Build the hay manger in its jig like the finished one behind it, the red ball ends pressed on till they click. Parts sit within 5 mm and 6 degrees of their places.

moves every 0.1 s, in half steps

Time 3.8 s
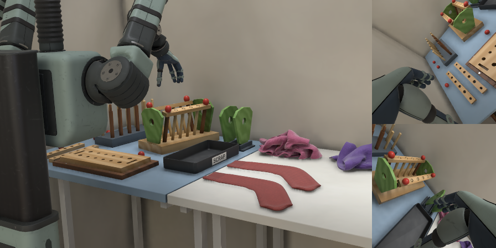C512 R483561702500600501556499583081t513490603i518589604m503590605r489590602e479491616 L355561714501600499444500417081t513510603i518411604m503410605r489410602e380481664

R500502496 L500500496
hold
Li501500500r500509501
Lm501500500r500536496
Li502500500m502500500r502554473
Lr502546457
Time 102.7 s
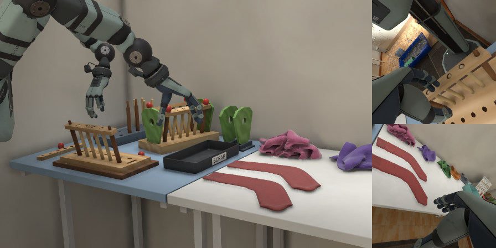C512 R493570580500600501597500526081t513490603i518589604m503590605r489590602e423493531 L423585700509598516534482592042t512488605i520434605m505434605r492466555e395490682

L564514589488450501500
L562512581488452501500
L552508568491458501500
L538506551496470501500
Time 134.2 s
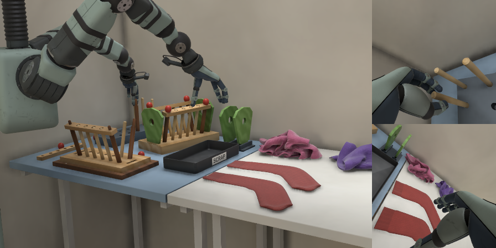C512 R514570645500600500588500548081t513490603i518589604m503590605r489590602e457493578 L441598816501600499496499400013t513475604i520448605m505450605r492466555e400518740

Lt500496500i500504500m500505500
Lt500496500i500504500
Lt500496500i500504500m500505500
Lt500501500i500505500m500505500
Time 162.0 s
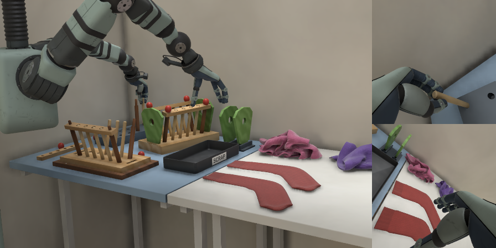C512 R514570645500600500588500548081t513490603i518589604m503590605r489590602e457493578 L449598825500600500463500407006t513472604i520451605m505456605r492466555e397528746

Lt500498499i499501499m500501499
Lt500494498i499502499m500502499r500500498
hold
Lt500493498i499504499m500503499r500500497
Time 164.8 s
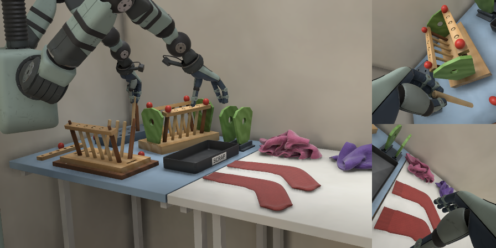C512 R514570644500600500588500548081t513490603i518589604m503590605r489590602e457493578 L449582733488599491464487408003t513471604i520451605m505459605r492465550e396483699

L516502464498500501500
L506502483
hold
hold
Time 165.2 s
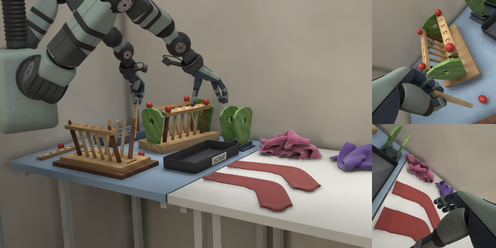C512 R514570645500600500587500548081t513490603i518589604m503590605r489590602e457493578 L451582728488599490464486408003t513470604i520451605m505458605r492464549e397484696

hold
hold
hold
L500500500
hold
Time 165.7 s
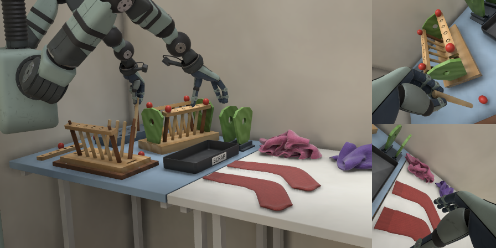C512 R514570645500600500588500548081t513490603i518589604m503590605r489590602e457493578 L451582728488599490464486408003t513470604i520451605m505458605r492464549e397484696

L499502498
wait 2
B500500501
B499498510
B496495527
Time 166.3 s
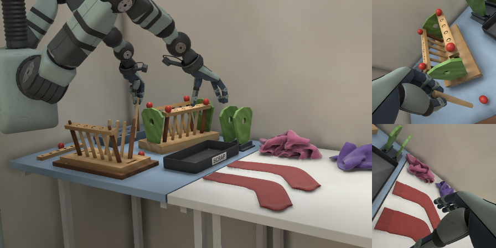C512 R514570646500600500587500549081t513490603i518589604m503590605r489590602e458493579 L450582729488599490465486407003t513470604i520451605m505458605r492464549e396484697

B494491545
B492489556
B492488560
B492489557
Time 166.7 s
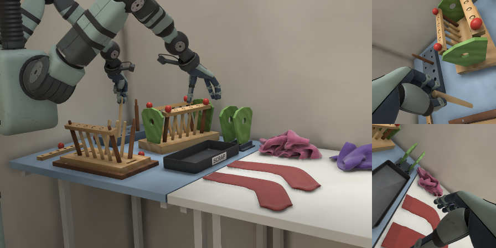C512 R509570663500600501578499562081t513490603i518589604m503590605r489590602e465493589 L434582735489599489480487403003t513470604i520451605m505458605r492464549e386484695

B494491548
B496494532
B498498514
hold
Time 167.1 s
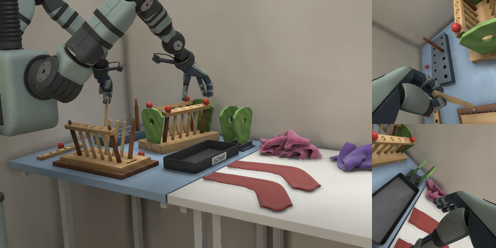C512 R505570674500600500571500570081t513490603i518589604m503590605r489590602e468493596 L423582738491599487490487401003t513470604i520451605m505458605r492464549e379484694

hold
hold
hold
L496500480498500502500t501493497i499507498m500501500
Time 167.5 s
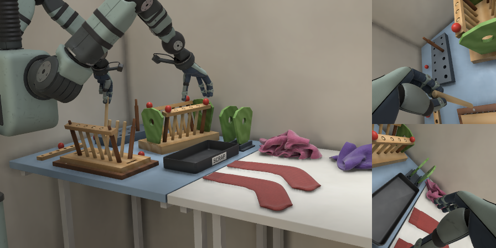C512 R505570674500600500571500570081t513490603i518589604m503590605r489590602e468493596 L423582738490599487490487401003t513470604i520451605m505458605r492464549e379484694

L496500460494500505500t501491497i498508498r500500499
L494510440492500505500i498508497
L491524429491500507500t501491497i498509497m500502499r500500498
L491536447
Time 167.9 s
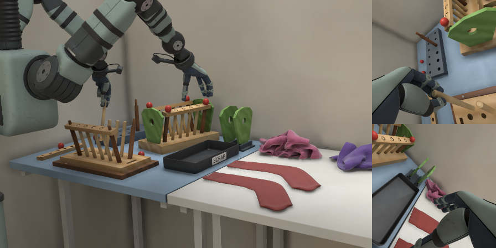C512 R505570674500600500571500570081t513490603i518589604m503590605r489590602e468493596 L422583729487598483490482402002t513470604i520452606m505459605r492464548e379483690

L491542473
L495528490
L496512498
L496502500
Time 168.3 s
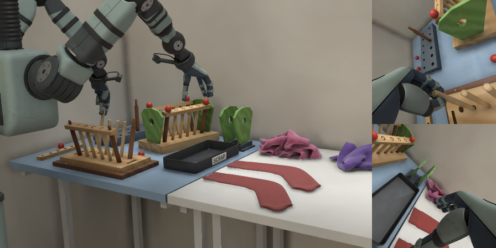C512 R505570674500600500571500570081t513490603i518589604m503590605r489590602e468493596 L421589723486597482491480402002t513470604i521452606m505459605r492464547e382485690

hold
hold
hold
L496502502
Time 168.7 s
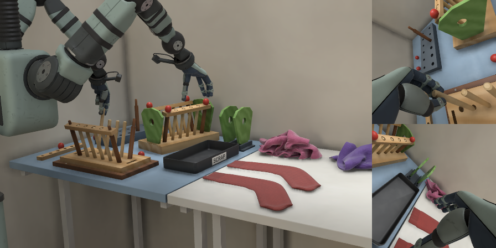C512 R505570674500600501571500570081t513490603i518589604m503590605r489590602e468493596 L421589723486597482491480402002t513470604i521452606m505459605r492464547e382485690

hold
L496502502
Lt502490497m500501500
hold
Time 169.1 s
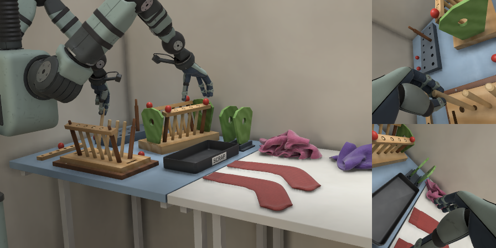C512 R505570674500600500571500570081t513490603i518589604m503590605r489590602e468493596 L420589723486597482491480402002t513470604i521452606m505459605r492464547e382485690

hold
L496508496502500498500
L493512495504500496500
L491514495504500496500
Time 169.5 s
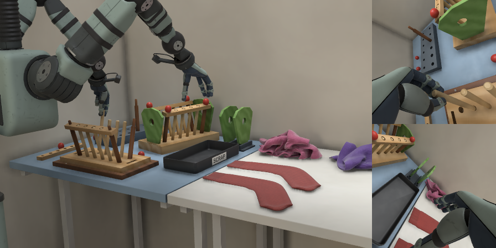C512 R505570674500600500571500570081t513490603i518589604m503590605r489590602e468493596 L420590723487598483491482402002t513470604i521452606m506459605r492464547e382485690

L491512495504500498500e501502508
L494508497504500498500
L496504500
hold
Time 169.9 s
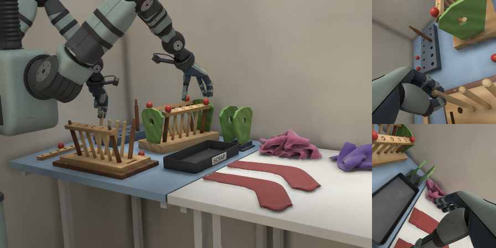C512 R505570674500600500571500570081t513490603i518589604m503590605r489590602e468493596 L419592722489598485490484402002t513470604i521452606m506459605r492464547e383486691

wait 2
L496504500
L494506503
L494508501
L496510498
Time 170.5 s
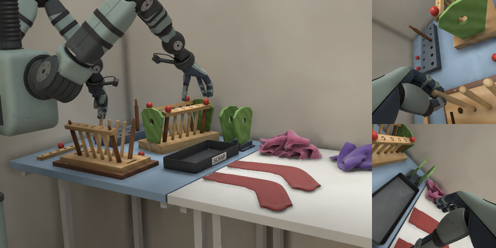C512 R505570674500600500571500570081t513490603i518589604m503590605r489590602e468493596 L419593723489598485490484402002t513470604i521452606m506459605r492464547e383486692

L496512498
L496512496
L496512496
L498512496
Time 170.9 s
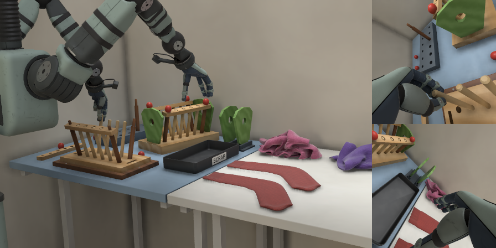C512 R505570674500600500571500570081t513490603i518589604m503590605r489590602e468493596 L419595722489598485490484402002t513470604i521452606m506459605r492464547e384487692

L498512498502500502500
L498512498
L496512496
L496512496t503491497i497510496
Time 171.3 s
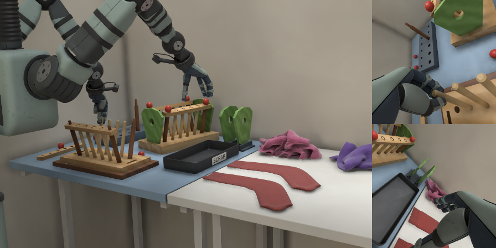C512 R505570674500600500571500570081t513490603i518589604m503590605r489590602e468493596 L419597722488598486490485402002t513469604i521452606m506459605r492464547e386489692

L496512498e501504508
L496510498e499506514
Li498509497
L496502500
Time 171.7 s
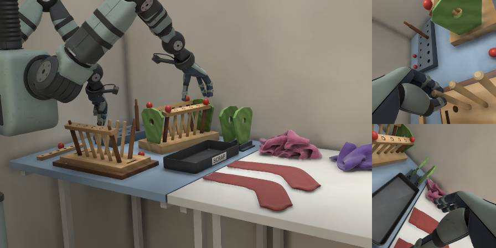C512 R505570674500600500571500570081t513490603i518589604m503590605r489590602e468493596 L419599721488598486490485402002t514470604i520452606m505460605r492464547e387490694

hold
hold
hold
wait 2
R505496485 L498500500t501494498i499506498m500499500
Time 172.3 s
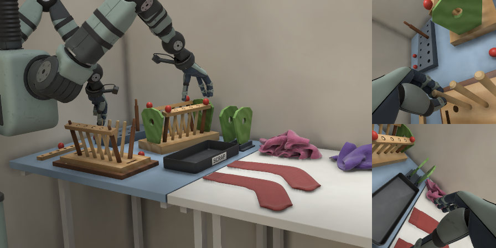C512 R505570674500600500571500570081t513490603i518589604m503590605r489590602e468493596 L418599721488598486490485402002t514470604i520451606m505460605r492464547e387490694

R513494467 Lt500499500i500501500m500499500
R526496439 L498498498t500501500i500499500
R536500418 L498496498
R541502408 L500486502t500501500i499499500m500499500
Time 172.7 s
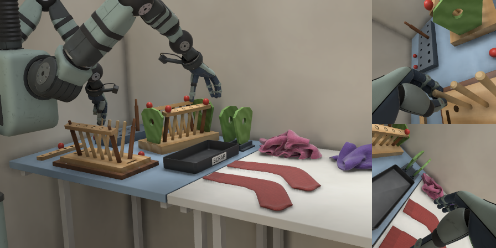C512 R512569660500600501571499570081t513490603i518589604m503590605r489590602e468495585 L418598721488598486490485402005t514472604i520450606m505459605r492464547e386489693

R539504410 L503476506t500501500m500498500
R529506431498502500500 L503460510t500504500i500496500m500496500
R520506456 L506448516t500507500i500494499m500490500r500501503
R508504479 L512444539500504498500t500510500i500492499m500484500r500501504
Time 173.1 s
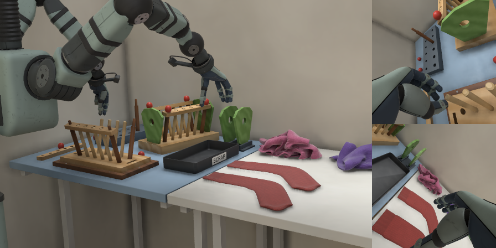C512 R518570646500600500572500569081t513490603i518589604m503590605r489590602e468499572 L420588724488598486490485402014t513476604i520446606m505453605r492465548e381485692

L520448564502510496500t499512500i500491499m500483500r500500505
L526466586504514496500t499512500i500490500m500484501r500501505
L530486598503516494500r500501504
L530496602505518493500t500504500r500501503
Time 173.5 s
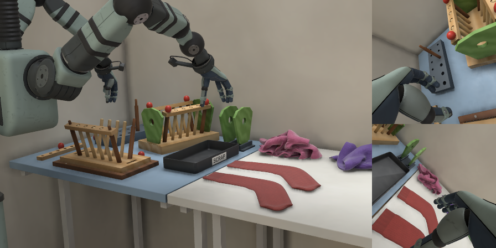C512 R518570646500600500572500569081t513490603i518589604m503590605r489590602e468499572 L427581743490599489479487403041t512488604i520435606m506435606r492466554e378485698

L528496602505518493500t500501500m500498500r500500502
L528494602505518491500t500499500
L528494602505518491500r500500501
L528496602505518493500
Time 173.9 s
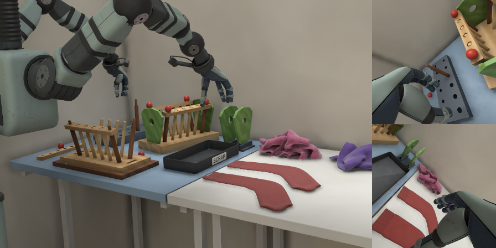C512 R518570646500600500572500569081t513490603i518589604m503590605r489590602e468499572 L434580766494600494465492407041t513488604i520435606m506434605r492466555e379492709

L528496602505518493500
R498502500 L530496602505518493500
L528496600505518493500
L527504594505518493500
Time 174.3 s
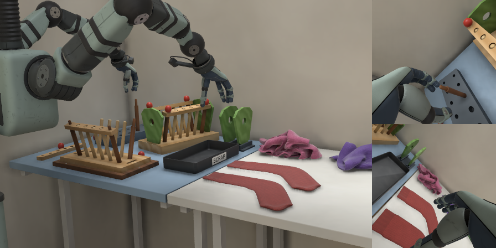C512 R519570646500600500572500569081t513490603i518589604m503590605r489590602e468499572 L442579788498600497452497412041t513488604i520434606m506434605r492466555e381503720

L524514584505516493500
L513528553
L504538520502504498500
L498526500
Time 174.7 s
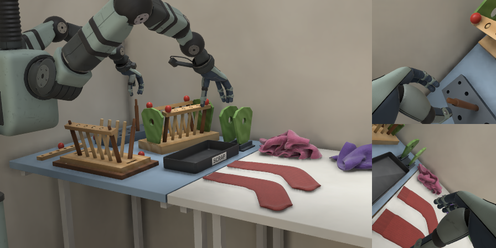C512 R518570646500600500572500569081t513490603i518589604m503590605r489590602e468499571 L445585798499600499447499415041t513488604i520434606m506434605r492466555e383516727

L498508496
hold
hold
L496518500t500498500i500502500m500502500
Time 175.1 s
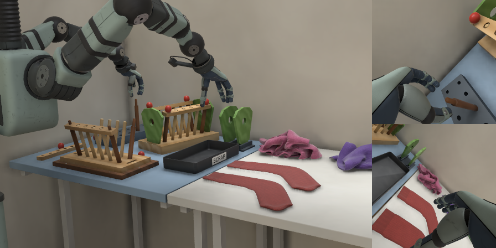C512 R518570646500600500572500569081t513490603i518589604m503590605r489590602e468499571 L445586798500600500447500415041t513488604i520434606m506434605r492466555e384516727

L496536500502500500500t500495500i500505500m500505500
L496548498i500505500m500505500
L496550498t500495500i500506500m500505500
L496548498t500496500i500506500m500505500
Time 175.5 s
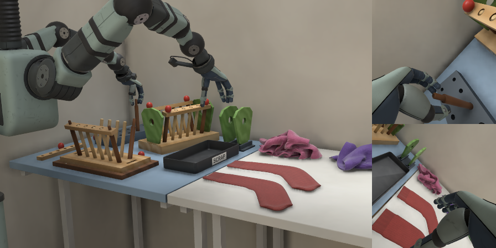C512 R518570646500600500572500569081t513490603i518589604m503590605r489590602e468499571 L444596798500600500447500415030t513483604i520440606m505439605r492466555e385521728

L498540498t500496500i500506500m500505500
L498524498t500496500i500506500m500506500
Lt500496500i500506500m500506500
L496502498t500496500i500506500m500506500
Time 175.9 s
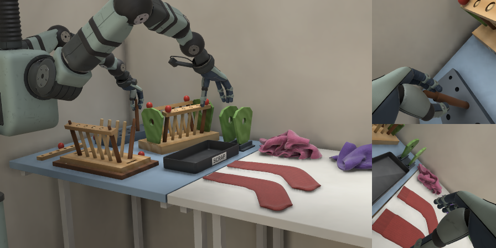C512 R518570646500600500572500569081t513490603i518589604m503590605r489590602e468499571 L445600798500600500447500415019t513478605i520448606m505446606r492466555e385524729

Lt500495500i500506500m500506500
Lt500495500i500506500m500506500
Lt500495500i500506500m500506500
Lt500500499i500506500m500502500
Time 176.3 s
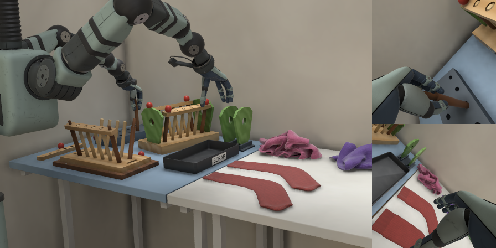C512 R518570646500600500572500569081t513490603i518589604m503590605r489590602e468499571 L444600798500600500447500415011t513476605i520453606m506452606r492466555e385524729

Lt500495498i500503498m500502498r500500499
Lt501491498i499503498m499503498r500500497
Lt501492498i499501498m500502498
Lt501493499m500503499
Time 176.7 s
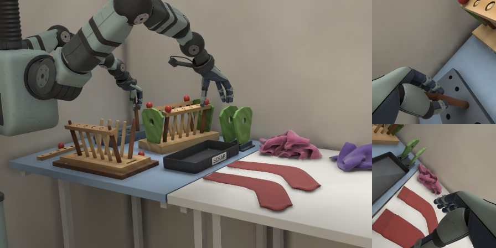C512 R518570646500600500572500569081t513490603i518589604m503590605r489590602e468499571 L444600798500600500447500415009t513475604i520454606m505452605r492466553e385524729

Li500503499r500500498
hold
Lr500499498
L498500498
hold
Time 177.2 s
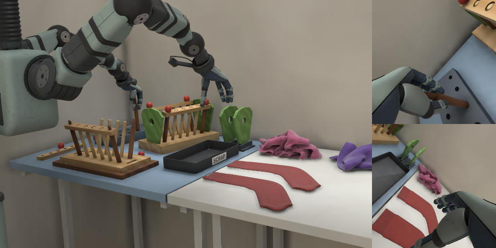C512 R518570646500600500572500569081t513490603i518589604m503590605r489590602e468499571 L444600798500600500447500415009t513475605i521454605m506451606r492465551e385524729

Li499503499
L496500498
Lt500493498
Lr500500499
L498492498t501490498i498505499m499505498
